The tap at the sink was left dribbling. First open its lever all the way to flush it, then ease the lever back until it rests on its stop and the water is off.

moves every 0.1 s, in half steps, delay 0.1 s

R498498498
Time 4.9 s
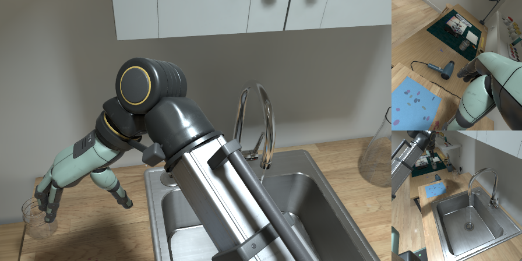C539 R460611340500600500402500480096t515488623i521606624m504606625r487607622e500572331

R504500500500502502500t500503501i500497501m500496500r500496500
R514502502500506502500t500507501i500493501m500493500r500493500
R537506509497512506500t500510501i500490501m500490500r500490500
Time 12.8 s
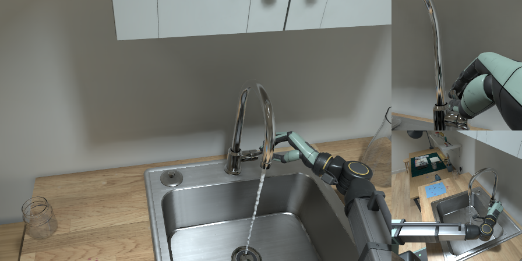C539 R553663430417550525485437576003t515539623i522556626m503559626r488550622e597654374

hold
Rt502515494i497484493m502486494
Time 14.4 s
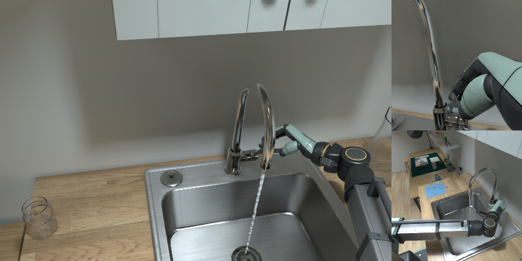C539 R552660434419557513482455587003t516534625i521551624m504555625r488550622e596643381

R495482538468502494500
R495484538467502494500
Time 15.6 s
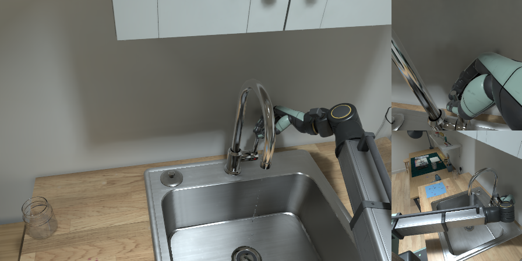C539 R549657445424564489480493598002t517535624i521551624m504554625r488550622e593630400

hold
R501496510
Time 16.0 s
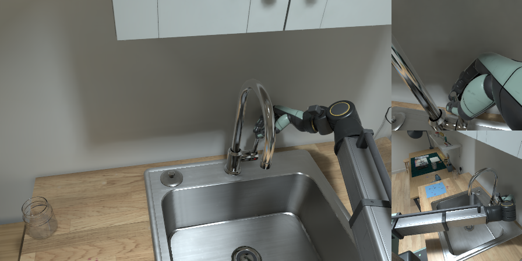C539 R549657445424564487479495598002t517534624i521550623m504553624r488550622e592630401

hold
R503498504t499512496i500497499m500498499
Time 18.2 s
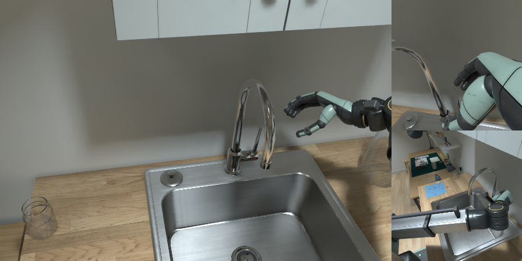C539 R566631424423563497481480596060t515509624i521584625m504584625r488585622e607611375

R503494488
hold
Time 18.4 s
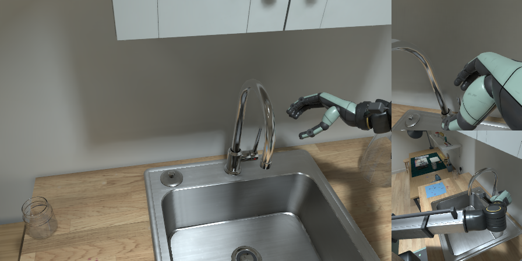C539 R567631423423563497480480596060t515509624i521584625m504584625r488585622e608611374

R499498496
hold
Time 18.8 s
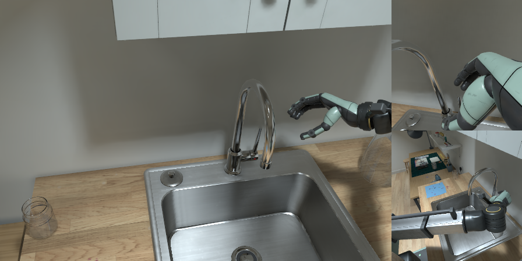C539 R567631422423563497480479596060t515509624i521584625m504584625r488585622e608611374

hold
R496496498
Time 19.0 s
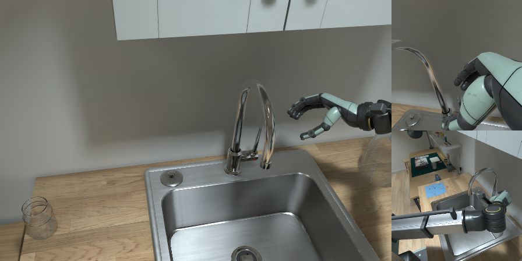C539 R567631422422563497480479596060t515509624i521584625m504584625r488585622e608611374

hold
hold
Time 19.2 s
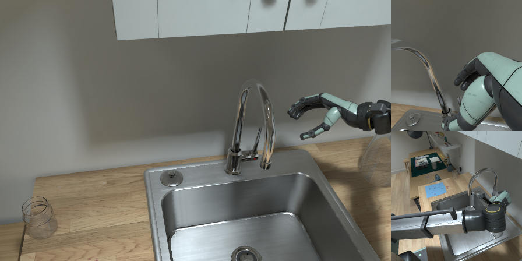C539 R567631422422563497480480596060t515509624i521584625m504584625r488585622e608611374

hold
hold
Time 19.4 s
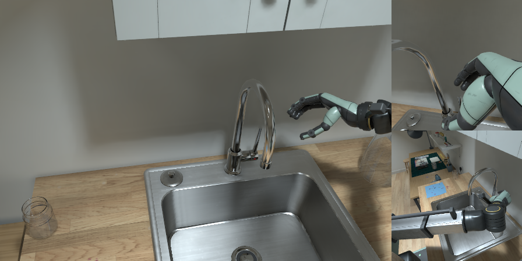C539 R567631422423563497480480596060t515509624i521584625m504584625r488585622e608611374

hold
hold
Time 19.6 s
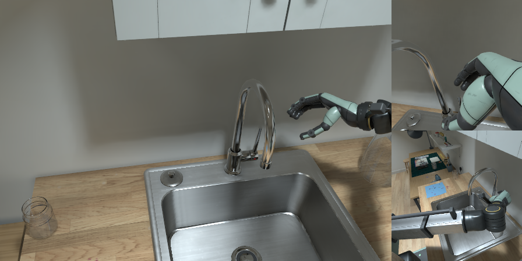C539 R567631422422563497480480596060t515509624i521584625m504584625r488585622e608611374

hold
hold
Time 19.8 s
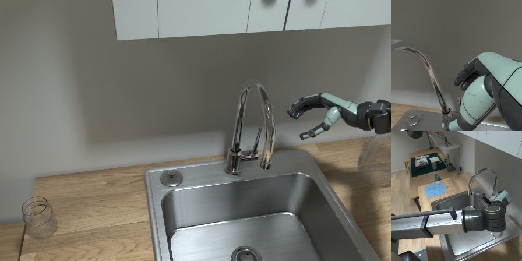C539 R567631422422563497480480596060t515509624i521584625m504584625r488585622e608611374

hold
hold
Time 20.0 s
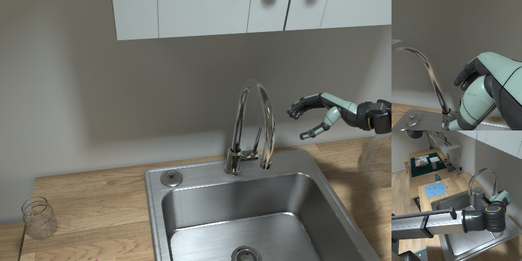C539 R567631422422563497480480596060t515509624i521584625m504584625r488585622e608611374

hold
hold
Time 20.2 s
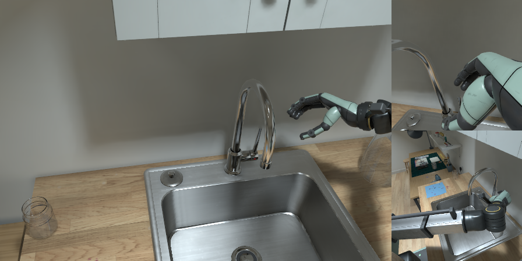C539 R567631422422563497480480596060t515509624i521584625m504584625r488585622e608611374

hold
hold
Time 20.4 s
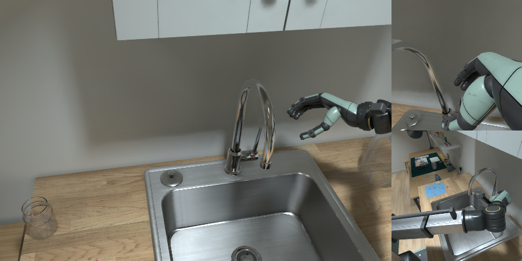C539 R567631422422563497480480596060t515509624i521584625m504584625r488585622e608611374

done
